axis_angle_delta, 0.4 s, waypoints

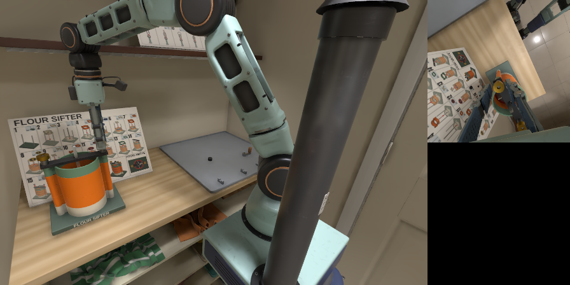R 489 278 238, 0 0 -100, -97 24 0, 39. Base. Camera -167 374 499, 70 -59 -40, -63 -78 6

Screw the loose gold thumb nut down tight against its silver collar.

position: 0.0 0.0 0.1; rotation: 0.00 0.00 1.00 48.5
base: 0.0 0.0 0.0
